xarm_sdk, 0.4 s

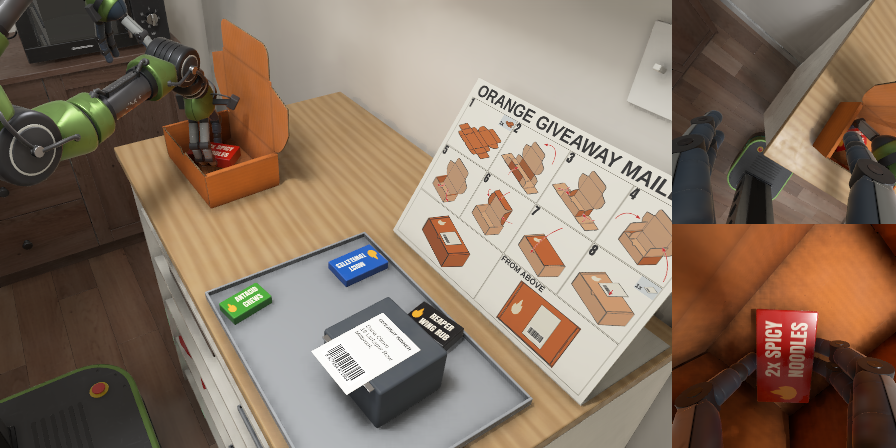R 539 89 26, 8 -6 -99, -62 -79 0, 53, tips 0 -35 145, 12 37 147, -12 34 147. L 464 307 181, 30 -1 -95, 51 -85 17, 126, tips 0 76 146, 12 -74 147, -12 -74 147. Base. Camera 235 -916 624, 41 67 -62, 85 -52 1
right.set_servo_cartesian([539.4, 89.1, 26.1, -180.0, -5.8, -38.2])
right.set_gripper_position(359)
right.move_thumb(0.0, -34.5, 144.7)
right.move_index(11.5, 37.4, 146.6)
right.move_middle(-11.5, 34.2, 146.5)
left.set_servo_cartesian([463.6, 307.4, 181.4, 170.1, -14.6, 33.4])
left.set_gripper_position(850)
left.move_thumb(0.0, 75.7, 145.6)
left.move_index(11.5, -74.3, 146.7)
left.move_middle(-11.5, -73.7, 146.5)
base.move(0.0, 0.0, 0.0)

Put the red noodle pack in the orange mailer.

right.set_servo_cartesian([539.3, 89.5, 23.2, -179.9, -5.8, -38.2])
right.set_gripper_position(415)
right.move_thumb(0.0, -38.9, 145.1)
right.move_index(11.5, 42.0, 146.7)
right.move_middle(-11.5, 38.3, 146.7)
left.set_servo_cartesian([463.5, 307.3, 181.5, 170.1, -14.6, 33.4])
left.set_gripper_position(848)
left.move_thumb(0.0, 75.6, 145.6)
left.move_index(11.5, -74.2, 146.8)
left.move_middle(-11.5, -74.0, 146.4)
